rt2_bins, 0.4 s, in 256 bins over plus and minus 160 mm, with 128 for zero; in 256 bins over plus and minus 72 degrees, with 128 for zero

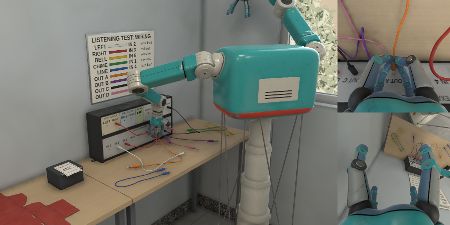R 481 -90 1487, 14 10 -98, -17 98 7, 126, tips 0 -73 123, 72 0 123, 0 72 123, -72 0 123. L 383 433 827, 13 7 -99, -98 18 -11, 7, tips 0 6 120, 7 0 121, 0 -14 123, -14 0 123. Base. Camera -1316 776 1485, 93 -23 -29, -24 -97 -1

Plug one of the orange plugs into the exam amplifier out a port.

0 128 128 128 128 128 128 0 128 128 128 128 128 128 128 128 128 128 128 128 131 130 128 128 128 128 255 128 127 126 126 128 126 128 130 126 130 128 125 128 128 128
